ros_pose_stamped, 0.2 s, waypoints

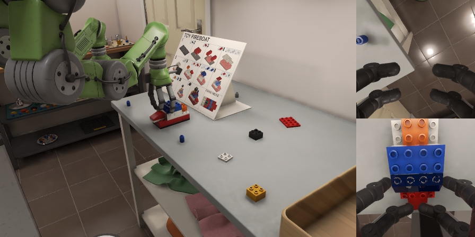R 437 11 69, -1 0 -100, -15 -99 0, 65, tips 19 -38 146, 18 42 146, -18 11 140, -18 -11 140. L 379 360 76, 0 0 -100, -76 65 0, 37, tips 18 26 130, 18 -26 131, -18 -26 130, -18 26 131. Base. Camera -70 -765 469, 54 72 -44, 78 -62 -7
right_pose: {position: {x: 0.4368, y: 0.0113, z: 0.0688}, orientation: {x: -0.997, y: 0.077, z: 0.007, w: 0.000}}
right_gripper: {position: 0.0649}
right_thumb: {thumb_x: 0.0188, thumb_y: -0.0385, thumb_z: 0.1464}
right_index: {index_x: 0.0184, index_y: 0.0424, index_z: 0.1463}
right_middle: {middle_x: -0.0184, middle_y: 0.0107, middle_z: 0.1405}
right_ring: {ring_x: -0.0184, ring_y: -0.0107, ring_z: 0.1405}
left_pose: {position: {x: 0.3792, y: 0.3600, z: 0.0760}, orientation: {x: 0.416, y: -0.909, z: 0.000, w: 0.001}}
left_gripper: {position: 0.0369}
left_thumb: {thumb_x: 0.0183, thumb_y: 0.0265, thumb_z: 0.1304}
left_index: {index_x: 0.0184, index_y: -0.0264, index_z: 0.1307}
left_middle: {middle_x: -0.0184, middle_y: -0.0262, middle_z: 0.1303}
left_ring: {ring_x: -0.0184, ring_y: 0.0264, ring_z: 0.1307}
base: {forward: 0.0000, left: 0.0000, turn_left: 0.000}

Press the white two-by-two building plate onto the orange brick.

right_pose: {position: {x: 0.4368, y: 0.0113, z: 0.0703}, orientation: {x: -0.997, y: 0.078, z: 0.008, w: 0.000}}
right_gripper: {position: 0.0876}
right_thumb: {thumb_x: 0.0188, thumb_y: -0.0515, thumb_z: 0.1464}
right_index: {index_x: 0.0184, index_y: 0.0544, index_z: 0.1463}
right_middle: {middle_x: -0.0184, middle_y: 0.0437, middle_z: 0.1465}
right_ring: {ring_x: -0.0184, ring_y: -0.0437, ring_z: 0.1465}
left_pose: {position: {x: 0.3792, y: 0.3601, z: 0.0756}, orientation: {x: 0.416, y: -0.909, z: 0.001, w: 0.001}}
left_gripper: {position: 0.0364}
left_thumb: {thumb_x: 0.0183, thumb_y: 0.0264, thumb_z: 0.1304}
left_index: {index_x: 0.0184, index_y: -0.0254, index_z: 0.1300}
left_middle: {middle_x: -0.0184, middle_y: -0.0261, middle_z: 0.1304}
left_ring: {ring_x: -0.0184, ring_y: 0.0267, ring_z: 0.1299}
base: {forward: -0.0001, left: 0.0001, turn_left: 0.000}
